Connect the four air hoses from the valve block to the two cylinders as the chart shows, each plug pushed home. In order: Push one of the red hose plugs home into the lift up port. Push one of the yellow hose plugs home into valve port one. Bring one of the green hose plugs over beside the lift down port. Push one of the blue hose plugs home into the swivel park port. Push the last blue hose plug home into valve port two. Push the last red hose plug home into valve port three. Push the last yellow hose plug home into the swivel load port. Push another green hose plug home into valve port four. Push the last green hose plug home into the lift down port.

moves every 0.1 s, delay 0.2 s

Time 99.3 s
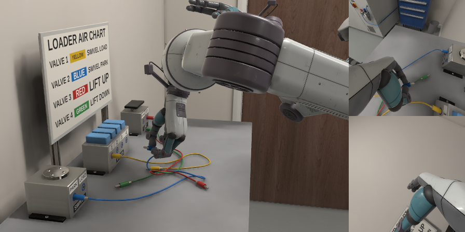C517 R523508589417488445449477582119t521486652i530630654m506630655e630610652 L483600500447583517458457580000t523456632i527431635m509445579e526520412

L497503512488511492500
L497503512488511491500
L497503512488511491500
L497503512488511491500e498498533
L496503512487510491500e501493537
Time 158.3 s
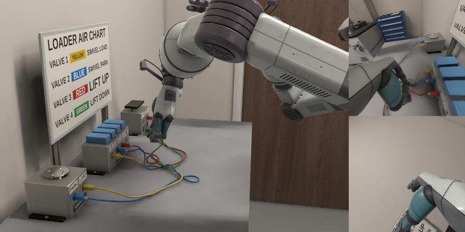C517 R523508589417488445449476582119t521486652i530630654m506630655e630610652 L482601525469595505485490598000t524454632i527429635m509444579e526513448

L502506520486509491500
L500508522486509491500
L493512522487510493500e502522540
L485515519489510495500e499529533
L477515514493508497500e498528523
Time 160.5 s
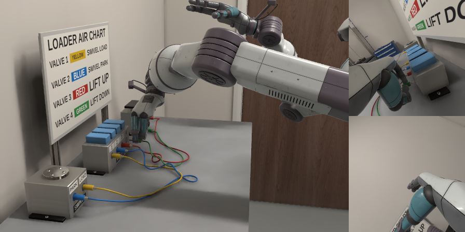C517 R523508589417488445448476582119t521486652i530630654m506630655e630610652 L469610541487597478512524596000t524454632i527429635m509444579e526533482

L496499500
L496499501
L497500501
L497501501
L496500501
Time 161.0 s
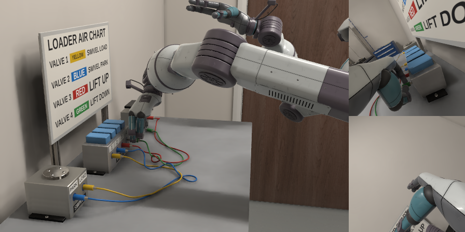C517 R523508589417488445448476582119t521486652i530630654m506630655e630610652 L467610541487597478512524596000t524454632i527429635m509444579e526534483

L495500501
L493501501
L500501500t506482491
hold
hold
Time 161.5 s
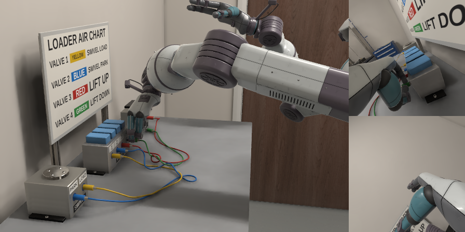C517 R524508589418488445448476582119t521486652i530630654m506630655e630610652 L465610541487597478512524596000t523454632i527429635m509444579e527534484

hold
hold
hold
hold
hold
L500501499500499500500
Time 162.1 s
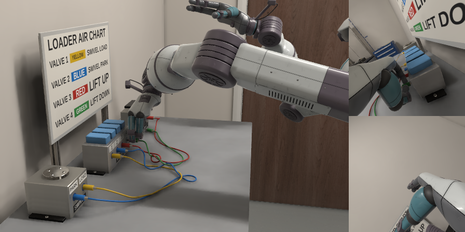C517 R523508589417488445448476582119t521486652i530630654m506630655e630610652 L466610541487597478512524596000t524454632i527429635m509444579e526534484

L500501499500498500500
L500501499
L499500500
L498500500
L497500500
L496501500
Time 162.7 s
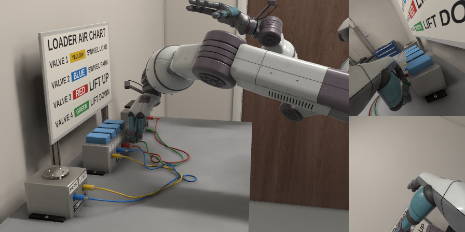C517 R523508589417488445448476582119t521486652i530630654m506630655e630610652 L466610541488597478511524597000t524454632i527429635m509444579e526535484

L495501501
L494500501
L494500501
L501501500
hold
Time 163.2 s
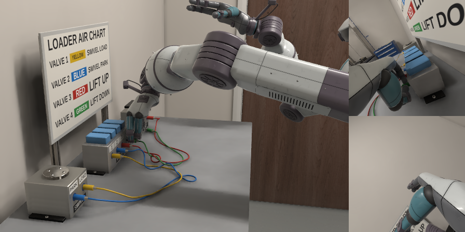C517 R524508589417488445448476582119t521486652i530630654m506630655e630610652 L465610541487597478511524597000t523454632i527429635m509444579e527535485

hold
hold
hold
hold
hold
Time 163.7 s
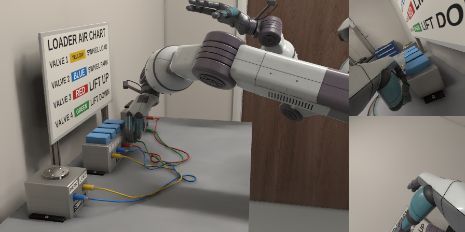C517 R523508589418488445448476582119t521486652i530630654m506630655e630610652 L465610541487597478511524597000t524454632i527429635m509444579e526535485

hold
L499500499
L498501500
L497501500
L496500500
L495500500
hold
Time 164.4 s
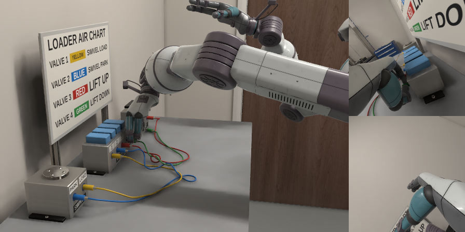C517 R524508589418488445448476582119t521486652i530630654m506630655e630610652 L465610541488597478511524596000t524454632i527429635m509444579e527536485

L500501500
hold
L499501500
hold
hold
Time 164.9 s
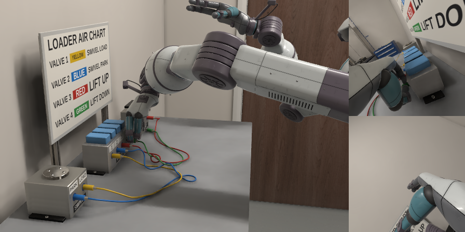C517 R523508589418488445448476582119t521486652i530630654m506630655e630610652 L465610541487597478511524597000t524454632i527429635m509444579e526535485

hold
L500501500t504489495i503512493
L501501500t501498499i501502499
L502501499t500501500i499500500
L504500499i498499500
L510501499t499500500i499499500
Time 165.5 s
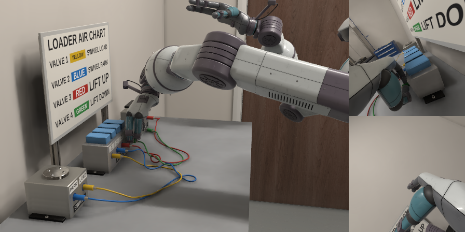C517 R523508589418488445448476582119t521486652i530630654m506630655e630610652 L465610541487597478511524597000t524455633i528429635m509444579e526535485

L514501499t501497499i501503498m500502514
L512500499t501489495i502511494m500502511
L508500499t503483492i504517491m500501505
L503501500500500500500t502489495i502511495m500500496
Lm500500496
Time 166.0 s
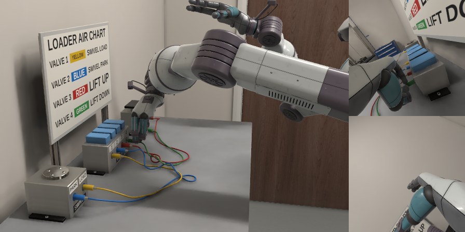C517 R523508589418488445448476582119t521486652i530630654m506630655e630610652 L469611540487597478511524597000t524453632i528431634m509446589e526534482

L499499501t501491496i499509496m500500496
L498499501m500500496
L496499501t502492497i501507497
L493498501t502491496i501509496m500500496
L490498501t502489494i501511494m500499497
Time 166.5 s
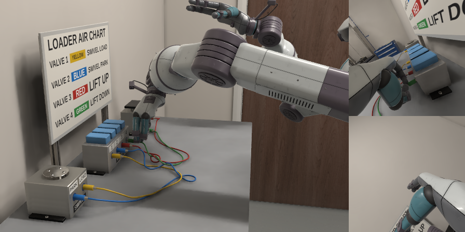C517 R523508589417488445448476582119t521486652i530630654m506630655e630610652 L470611540487597478511524597000t524452632i529433634m509446583e526534482

L489499501t504487493i502513493
L488499501t504484491i502515491m500498499
L487499501t505483490i504517490
L489500501t505482489i504518489
L487501502t505481489i503519488
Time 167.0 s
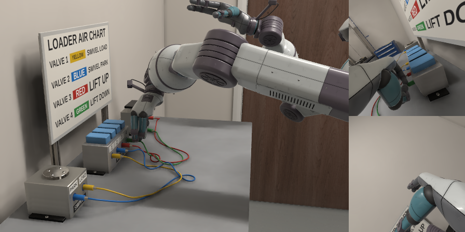C517 R524508589417488445449476582119t521486652i530630654m506630655e630610652 L468610541487597478511524596000t522451633i528432635m509445579e526534484

L487501502i504520488
Lt506480488i504521487
L487501501
hold
L488501501i505522486
L493502500t505488491i503515490m500501503
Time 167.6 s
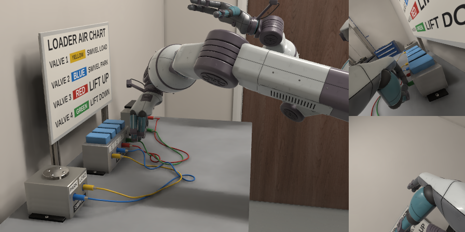C517 R525508589418487445449476582119t521486652i530630654m506630655e630610652 L468609541487597477511524596000t521449634i527431636m509444579e527535484

L498502498t504501496i501501496m500502509
L500502498t503511500i499491498m500501509
L500501499t502513501i498489500m500500508
Lt501512501i497488501m500500507
L501497500t500502500i499499501e502495503
L503489502t500501499i500499500e506486504
